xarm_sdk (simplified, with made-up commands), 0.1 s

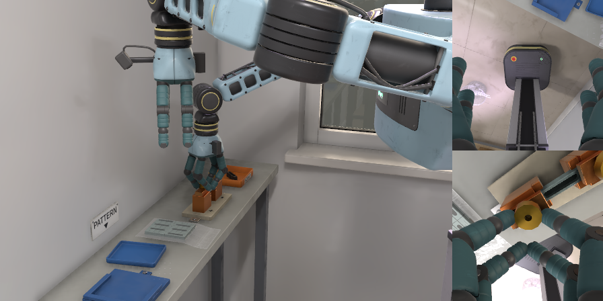R 414 -455 85, 0 0 -100, -83 -56 0, 21, tips 18 -18 130, 19 19 131, -19 6 127, -19 -7 127. L 485 1 359, 0 0 -100, 0 -100 0, 112, tips 19 66 131, 19 -66 131, -19 -66 131, -19 66 131. Base. Camera 478 938 618, -8 -95 -30, -100 8 1
right.set_servo_cartesian([414.2, -455.3, 85.2, -179.8, 0.0, -56.3])
right.set_gripper_position(161)
right.move_thumb(17.6, -18.0, 130.5)
right.move_index(18.6, 19.3, 130.6)
right.move_middle(-18.6, 6.1, 127.3)
right.move_ring(-18.6, -7.0, 127.2)
left.set_servo_cartesian([484.9, 1.3, 359.5, -179.9, 0.1, 0.0])
left.set_gripper_position(850)
left.move_thumb(18.6, 66.1, 131.0)
left.move_index(18.6, -66.1, 131.0)
left.move_middle(-18.6, -66.1, 131.0)
left.move_ring(-18.6, 66.1, 131.0)
base.move(0.0, 0.0, 0.0)

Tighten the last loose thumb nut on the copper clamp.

right.set_servo_cartesian([409.3, -460.0, 85.2, -179.8, 0.1, -36.4])
right.set_gripper_position(220)
right.move_thumb(17.7, -23.0, 130.5)
right.move_index(18.6, 23.7, 130.6)
right.move_middle(-18.6, 13.7, 127.7)
right.move_ring(-18.6, -13.9, 127.7)
left.set_servo_cartesian([484.7, 1.3, 359.5, -180.0, 0.1, 0.0])
base.move(-0.1, 0.1, 0.0)
